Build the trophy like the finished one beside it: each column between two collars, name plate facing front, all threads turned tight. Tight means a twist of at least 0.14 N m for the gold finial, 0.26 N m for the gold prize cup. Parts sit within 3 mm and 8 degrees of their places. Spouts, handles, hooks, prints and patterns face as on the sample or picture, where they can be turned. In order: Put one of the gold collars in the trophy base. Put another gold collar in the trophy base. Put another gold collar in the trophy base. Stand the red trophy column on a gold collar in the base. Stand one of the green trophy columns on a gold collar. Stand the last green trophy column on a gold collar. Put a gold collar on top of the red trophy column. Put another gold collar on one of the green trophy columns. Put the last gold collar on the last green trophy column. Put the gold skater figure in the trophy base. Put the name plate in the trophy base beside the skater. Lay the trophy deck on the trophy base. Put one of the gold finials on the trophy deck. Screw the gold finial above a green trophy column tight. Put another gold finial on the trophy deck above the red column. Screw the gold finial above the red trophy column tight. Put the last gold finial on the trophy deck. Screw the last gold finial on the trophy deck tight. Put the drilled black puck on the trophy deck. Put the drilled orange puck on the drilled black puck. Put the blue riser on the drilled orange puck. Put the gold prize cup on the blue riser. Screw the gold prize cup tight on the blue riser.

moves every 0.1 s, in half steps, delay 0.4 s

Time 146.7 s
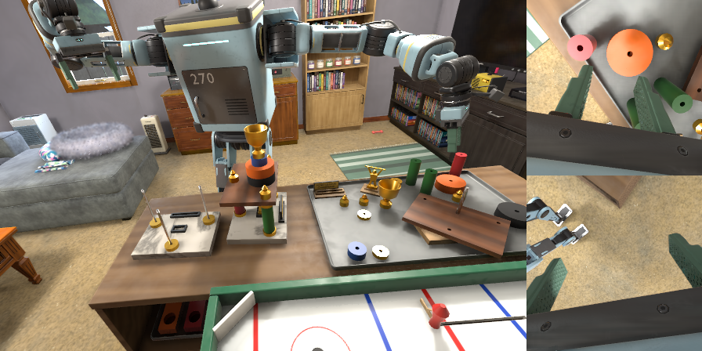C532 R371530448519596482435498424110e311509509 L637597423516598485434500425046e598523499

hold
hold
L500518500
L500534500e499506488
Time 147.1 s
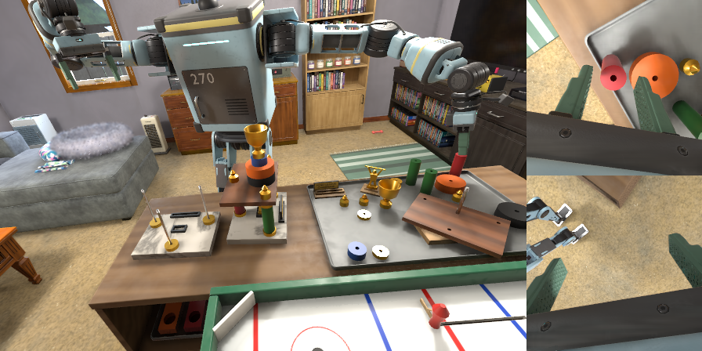C532 R371530448519596482435498424110e311509509 L646602426516598487438500421046e598523495

L500538500
L498534498
L498520498
L500510502
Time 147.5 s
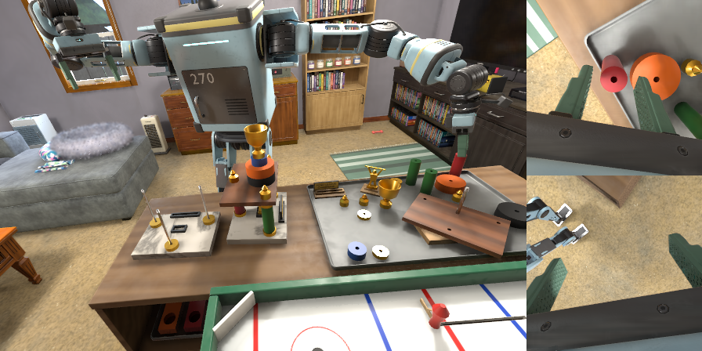C532 R370530448519596482435498424110e312509509 L646604427517598487438500421046e598523495

Le503494494
L500500500
hold
L500502500502498500481
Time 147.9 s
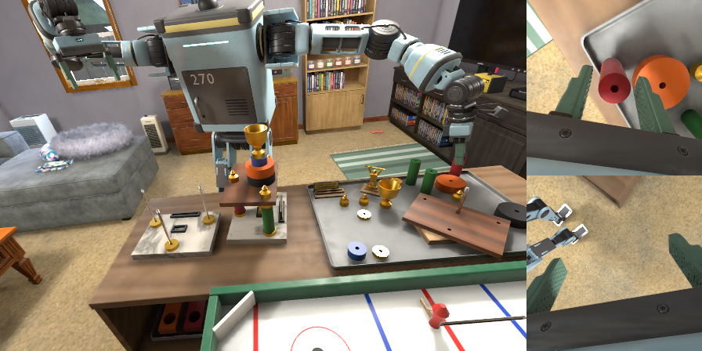C532 R371530448519596482435498424110e311509509 L646610426517598487438500421046e597524492

hold
L500500500500500500500
hold
hold
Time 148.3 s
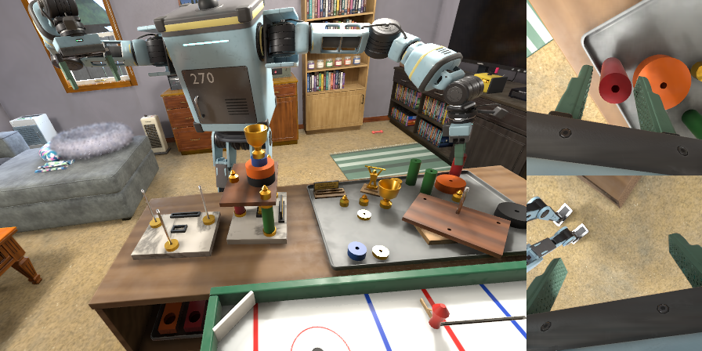C532 R371531448519596482435498424110e312509509 L646610426517598487438500421046e597523491

hold
hold
hold
L500480500500500500497
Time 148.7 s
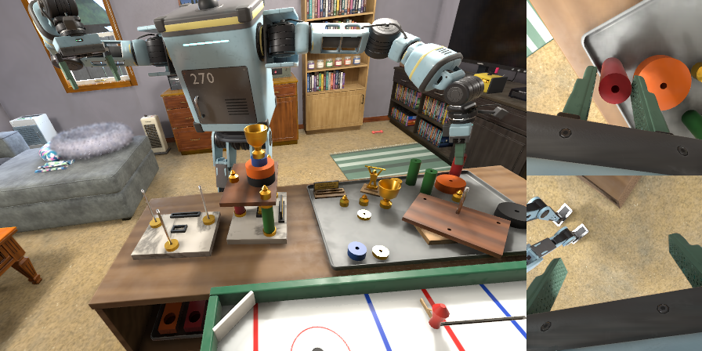C532 R371530448519596482435498424110e312509509 L646610426517598487439500421030e597523491

L498456500
L488432497500502500500
L473418492500506500500
L445424481500510500500
L422442471500514500500
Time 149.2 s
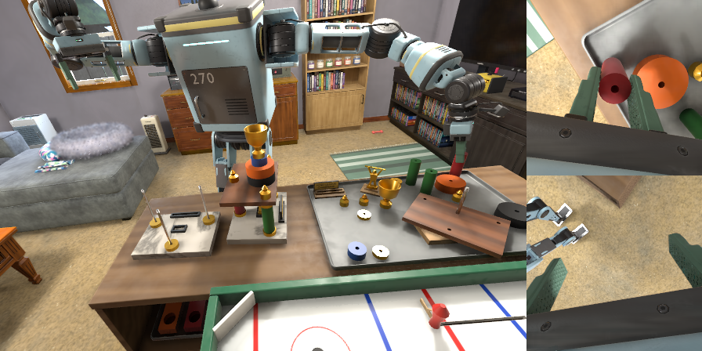C532 R371530448519596482435498424110e312509509 L646608426517598487439500421029e597523491

L407460464500518500500
L401472461500518500500
L399476461500518502500
L397476463500520502500
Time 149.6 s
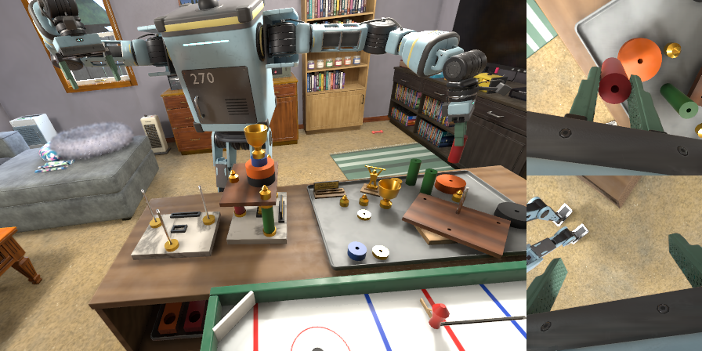C532 R371530448519596482435498424110e312509509 L638592424516598486434500425029e598522499

L397476463500520500500e500502480
L397474461500520500500e499502472
L399474461500518502500e497496466
L399478465502518502500
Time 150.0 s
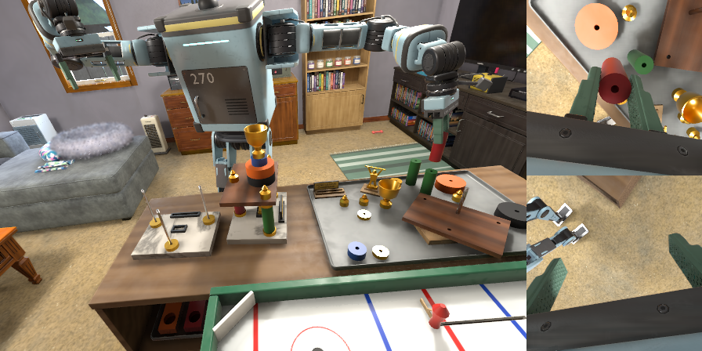C532 R371530448519596482435498424110e312509509 L616586415514598484425500434029e598520500

L399474463500518500500
L399472461500520500500
L399476463500520500500
L399474463500518500500
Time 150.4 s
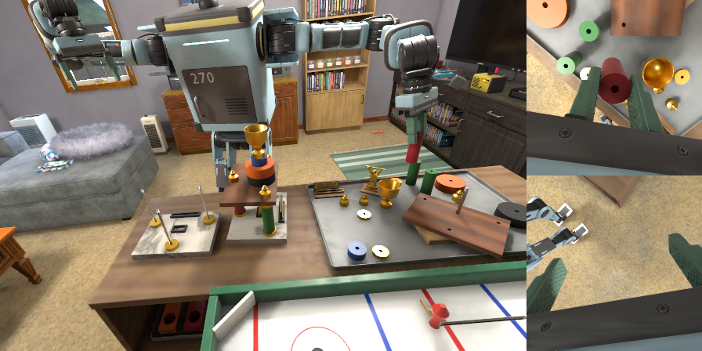C532 R371531448519597482435499424110e312509509 L594581407511598482416500445029e598520494

L399474463500518500500
L399474463500520502500
L397476463500520502500
L399476463500518500500e466482427
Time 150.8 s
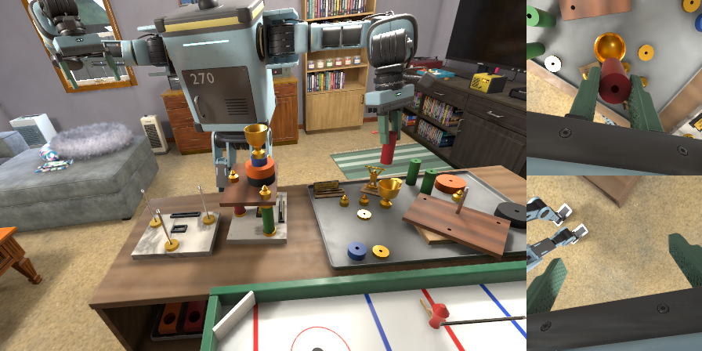C532 R371530448519596482435498424110e312509509 L572575399509598480409500458029e596518483

L399474463500518500500e459478424
L399472463500518500500e454478426
L397478465500520500500
L397482465500520500500
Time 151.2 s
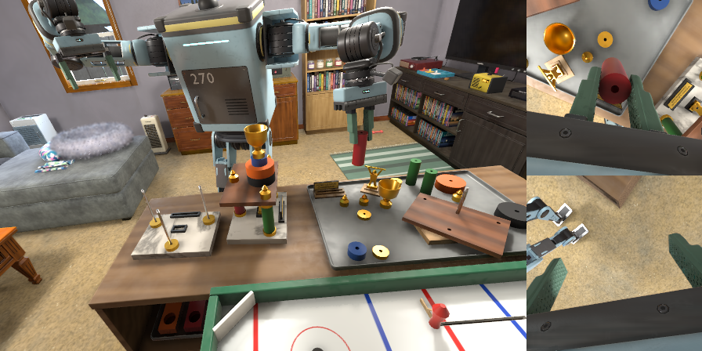C532 R371530448519596482435498424110e312509509 L550569391506598480404500471029e591516468

L395480466500520502500
L394484468500518502500
L394490470500518500500e431484440
L394492472500520500500e427484443
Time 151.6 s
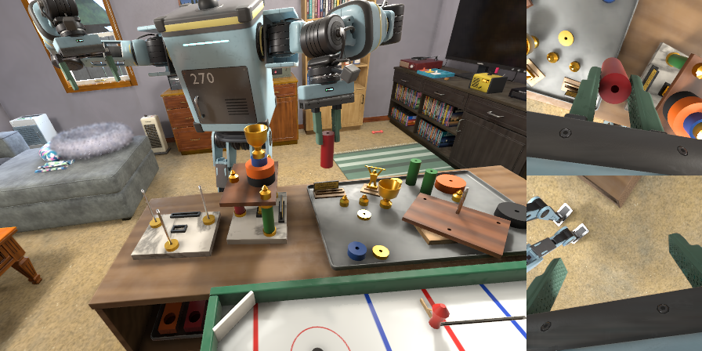C532 R371531448519596482435498424110e312509509 L528564383503598479401500485029e581512452

L392494474498520500500e422488447
L392498476500520500500
L392500478500520500500
L392504478500520502500
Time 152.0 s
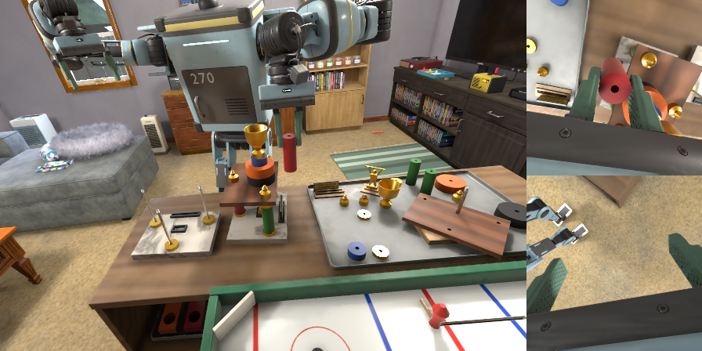C532 R371530448519596482435498424110e312509509 L505561376500598479400500499029e567509438

L391508480498520502500
L393510484498520500500e408500472
L393512486500520500500e404502475
L391514486500520500500e401508481
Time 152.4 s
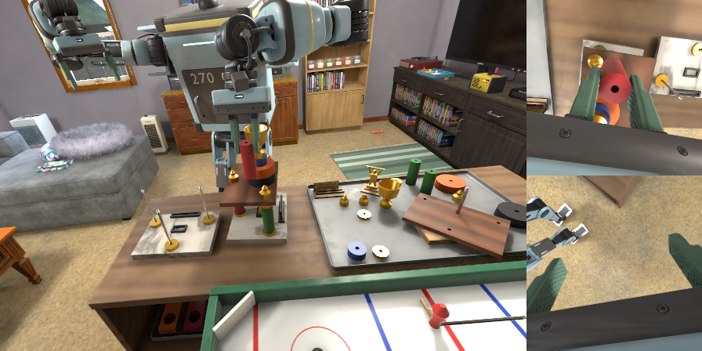C532 R371530448519596482435498424110e312509509 L482561371497598480401500514029e549507427

L391522488500518500500e399516489
L392520490498518502500e398516495
L400522493498518502500e403516503
L412526496498516500500e409520508
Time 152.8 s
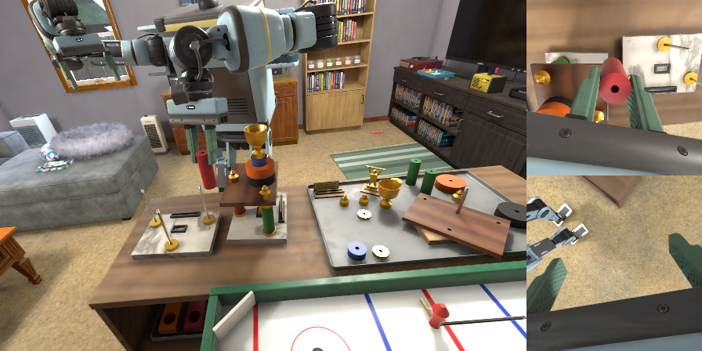C532 R371530448519596482435498424110e312509509 L459563367494598480404500529029e530508420

L428520498500514500500e423516509
L448516497500510500500
L474508498
L492500499
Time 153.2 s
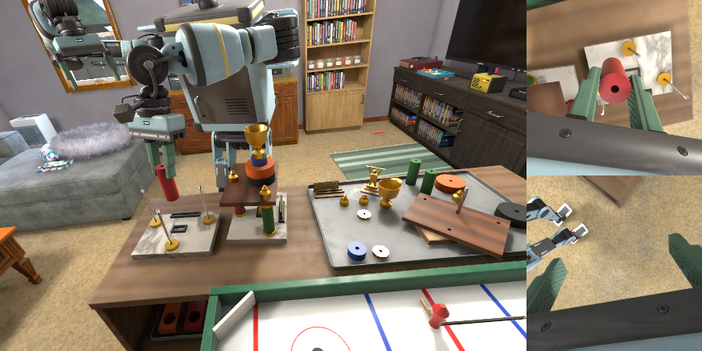C532 R371530448519596482435498424110e312509509 L436568365491598481409500542029e507512419

hold
hold
L500512500
L500522500
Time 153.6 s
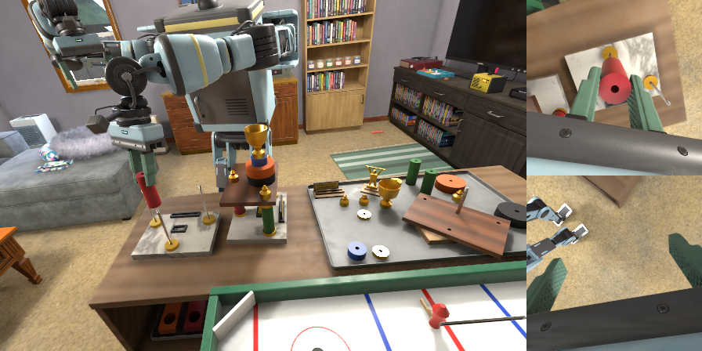C532 R370530448519596482435498424110e311509509 L427571365491598481412500547029e494515421

L500526500
L500520498
L500520500
L500518500
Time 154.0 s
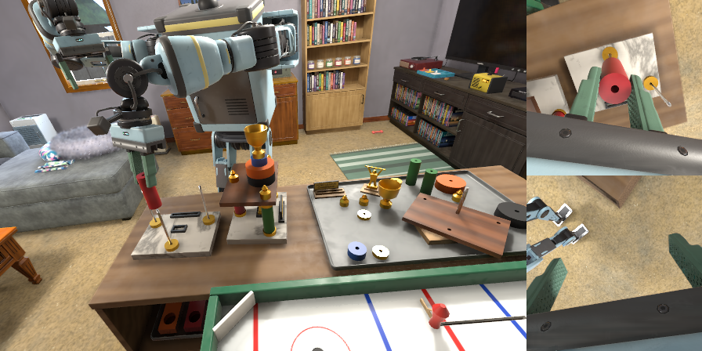C532 R371530448519596482435498424110e312509509 L427573365490598481412500547029e494515421

L500512500
hold
hold
hold
